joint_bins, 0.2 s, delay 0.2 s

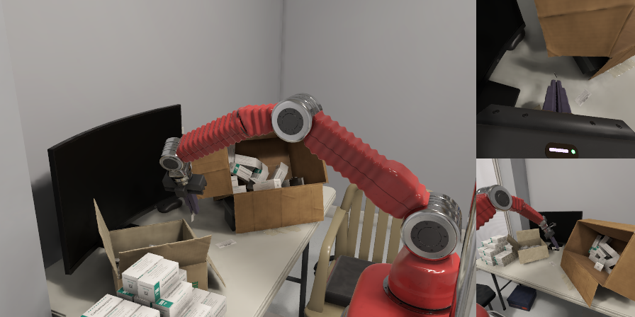R joints 2 51 67 -33 62 -83, 744 -155 844, 5 -49 -87, -99 -13 1, 2. Camera 47 1011 1490, 39 -86 -32, -91 -42 0

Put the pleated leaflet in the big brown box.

127 112 147 123 131 129 0
